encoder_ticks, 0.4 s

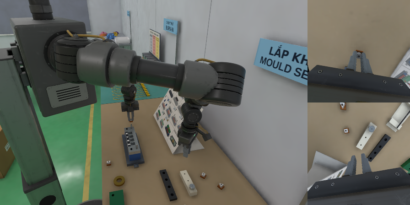R joints 83 48 -117 106 -60 -14 34, 440 -346 143, 0 0 -100, -92 -38 0, 17. L joints 74 19 -122 92 -52 -17 49, 444 171 53, 0 0 -100, 92 -39 0, 13. Torso joints 913. Base. Camera -53 -774 728, 52 72 -46, 81 -59 0
2987,2589,715,3258,1369,1892,2433,17,2888,2261,654,3096,1451,1858,2608,13,913,0,0,2048

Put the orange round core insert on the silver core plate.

2986,2590,715,3257,1370,1893,2431,17,2983,2229,692,3253,1350,1872,2787,7,913,0,0,2048
